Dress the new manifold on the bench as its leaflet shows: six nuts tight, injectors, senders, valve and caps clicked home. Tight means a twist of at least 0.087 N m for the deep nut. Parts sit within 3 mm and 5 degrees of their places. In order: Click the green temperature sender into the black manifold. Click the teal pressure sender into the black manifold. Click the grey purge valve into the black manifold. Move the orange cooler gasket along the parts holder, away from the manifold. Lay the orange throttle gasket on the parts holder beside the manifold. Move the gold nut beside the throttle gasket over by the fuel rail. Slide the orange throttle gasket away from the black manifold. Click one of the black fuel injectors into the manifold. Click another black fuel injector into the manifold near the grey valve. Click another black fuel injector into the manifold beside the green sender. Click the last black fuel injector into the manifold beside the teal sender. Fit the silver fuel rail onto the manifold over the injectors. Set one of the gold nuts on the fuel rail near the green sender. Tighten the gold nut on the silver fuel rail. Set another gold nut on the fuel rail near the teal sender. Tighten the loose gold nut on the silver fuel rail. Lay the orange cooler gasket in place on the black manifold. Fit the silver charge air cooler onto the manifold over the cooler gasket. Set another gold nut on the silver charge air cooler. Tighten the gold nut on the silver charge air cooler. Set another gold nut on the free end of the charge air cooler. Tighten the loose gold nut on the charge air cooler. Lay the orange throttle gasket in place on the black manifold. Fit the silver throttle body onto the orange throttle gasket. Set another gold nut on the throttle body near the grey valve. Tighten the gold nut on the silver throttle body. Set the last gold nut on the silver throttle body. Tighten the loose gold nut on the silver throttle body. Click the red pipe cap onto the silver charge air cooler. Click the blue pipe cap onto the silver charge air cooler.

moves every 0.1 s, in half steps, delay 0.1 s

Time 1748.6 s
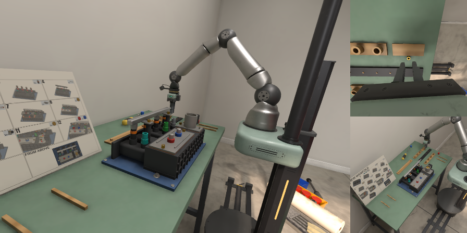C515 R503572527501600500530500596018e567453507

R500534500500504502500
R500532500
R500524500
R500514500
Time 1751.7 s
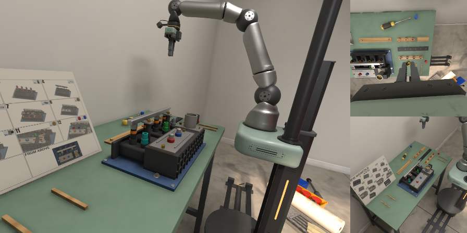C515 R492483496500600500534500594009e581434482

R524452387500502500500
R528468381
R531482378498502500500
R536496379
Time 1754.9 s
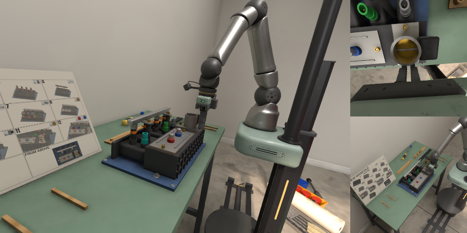C515 R534556417500600499539501592009e579432460

R497502497500564500500
R497502497500576500500
R495502497500572500510
R496502499500544500506
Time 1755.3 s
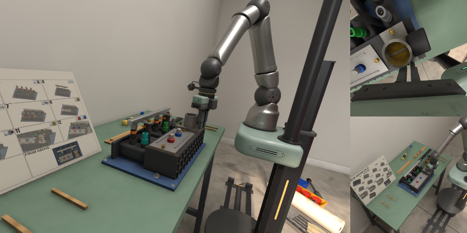C515 R533556416500600500575500566010e580432457

R498502500500516500500
hold
R500500500500492500500
R501500502500456500500
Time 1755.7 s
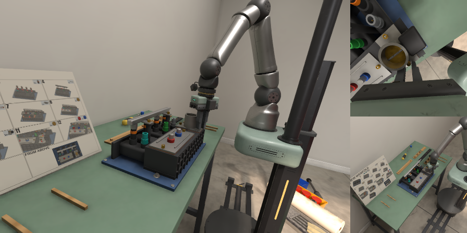C515 R533557416500600500583500556015e580432456

R503500505500420500500
R501502506500402500500e488504526
R499502506500400500500
R499502506500400500500
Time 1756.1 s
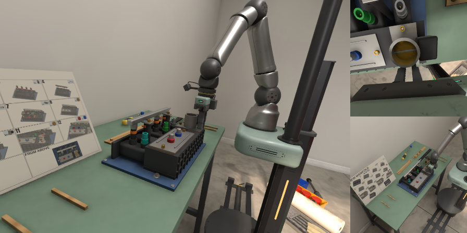C515 R533557417500600500537500593015e579432459

R499500504500406500485
R498500501500440500500
hold
hold
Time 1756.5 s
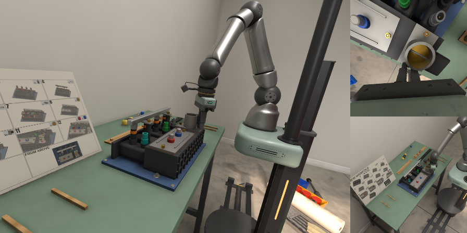C515 R533557418500600500482500598009e576433464

R498500500500508500500
R498500500500544500500
R498500500502582500500
R499500498502600500500e509496479
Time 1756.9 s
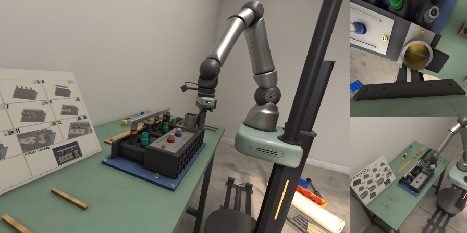C515 R533557417500600500504500600009e577433463

R498500500500604500500
R496500499500604500500
R498500500500596500510
R498500500500558502506
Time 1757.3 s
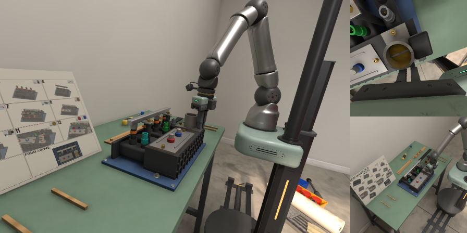C515 R533557417500600500572500569010e579432458

R500500500500520500500
R500500500
R500500500500492500500
R500500500500456500500
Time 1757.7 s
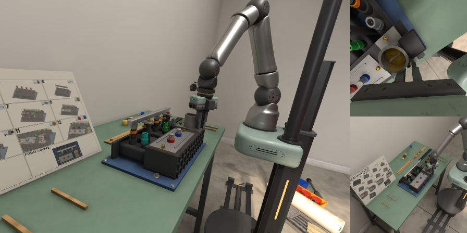C515 R532557417500600500583500556015e580432456

R501500502500420500500
R501502502500404500500
R501500502500398500500
R501500502500398500500e485506527
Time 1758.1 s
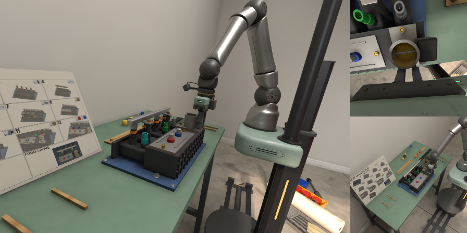C515 R533557417500600500537500593015e578433459

R500500502500406500485
R500500502500442500500
R500500502500480500500
hold
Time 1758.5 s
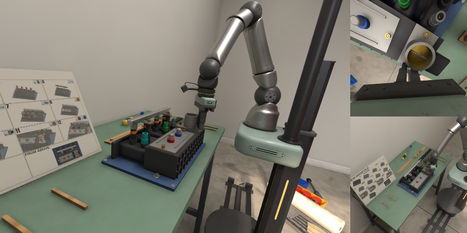C515 R533557418500600500483500598009e576434464

R500500500500508500500
R500500500500544500500
R500500498500582500500
R499500498500598500500
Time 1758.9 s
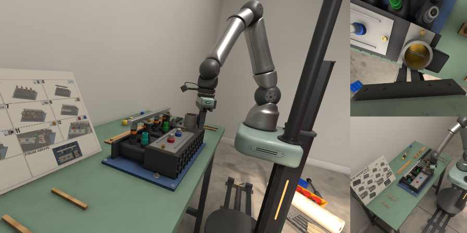C515 R533557417500600500505500600009e576433463

R499500498500600500500
R498500500500602500500
R498500500500594500510
R498500500502558500506
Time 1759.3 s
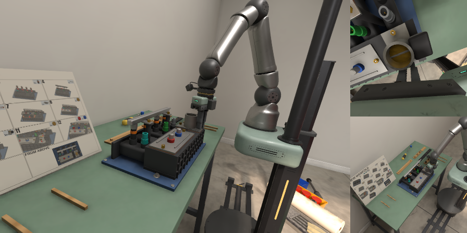C515 R533557417500600500572500569009e579432457

R500500500502520500500
R500500500
R500500500500492500500
R500500500500458500500e494502517
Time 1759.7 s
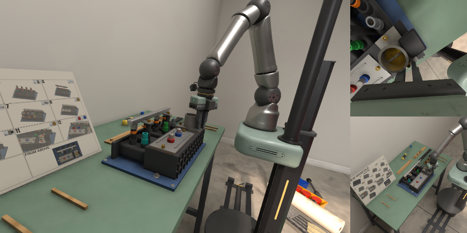C515 R532557417500600500583500556015e580432455

R501500502500420500500
R501500504500402500500
R502500500500398500500
R501502502500398500500
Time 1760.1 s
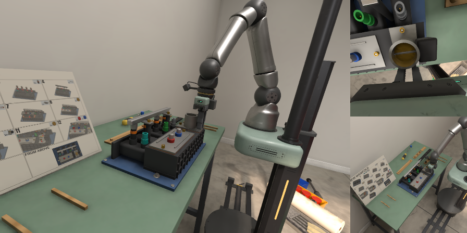C515 R533557417500600500537500593015e578433459

R501502504500406500485
R500500502500442500500
hold
R500500500500498500500
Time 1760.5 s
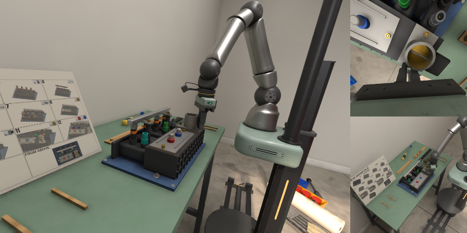C515 R533557418500600500483500599009e576434463

R500500500500508500500
R500500500500544500500
R500500498500580500500
R499500498500598500500e508496481
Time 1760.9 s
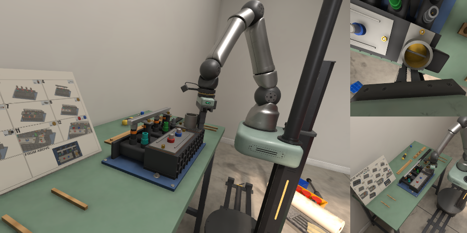C515 R533557417499600500505500600009e577433462

R499500498500602500500
R498500500500602500500
R498500500500594500510
R498500500500558500506
